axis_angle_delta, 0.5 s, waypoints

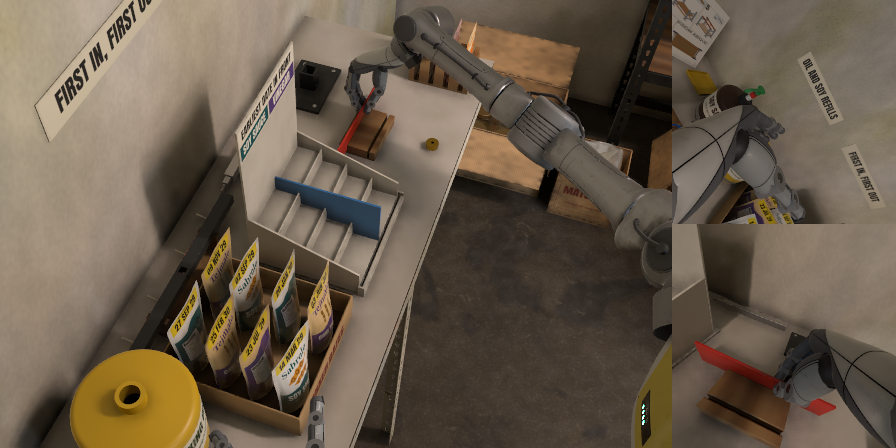R 601 -787 52, 7 28 -96, 97 -25 0, 0, tips 17 42 134, 24 56 133, 7 57 133, -11 60 132. L 620 91 383, 43 -90 2, -88 -42 24, 104, tips 9 10 133, 25 -112 135, 7 -113 135, -11 -113 131. Base. Camera 489 481 1294, 8 -60 -79, -99 -14 0

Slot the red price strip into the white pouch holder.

right position: -1.2 0.3 5.1; rotation: -0.89 0.18 0.42 3.5; thumb: 0.5 2.4 -1.0; index: -0.2 -1.1 -0.5; middle: -0.1 -1.0 -0.6; ring: 0.0 0.0 0.0
left position: 0.0 0.0 0.0; rotation: -0.74 -0.68 0.05 0.1
